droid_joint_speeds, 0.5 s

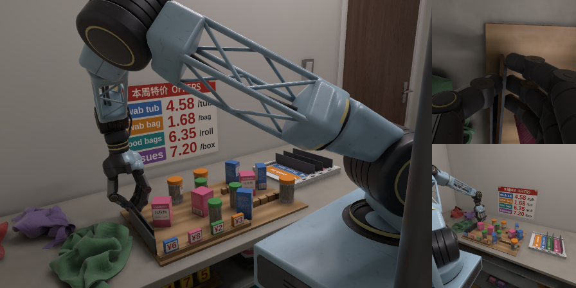R joints -56 57 -56 95 48 58 81, 728 219 59, -1 -9 -100, -10 -99 9, 0, tips 0 -12 176, 30 10 178, 0 10 179, -30 10 178. Torso joints 499. Camera -156 552 499, 76 -58 -28, -61 -79 -4

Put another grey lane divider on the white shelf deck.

[-0.06, -0.14, -0.13, -0.03, -0.12, 0.16, 0.03, 1.00, 0.000, 0.006, -0.003, 0.000, -0.004, -0.001, 0.000, -0.006, -0.002, 0.000, -0.003, -0.001, -0.001]
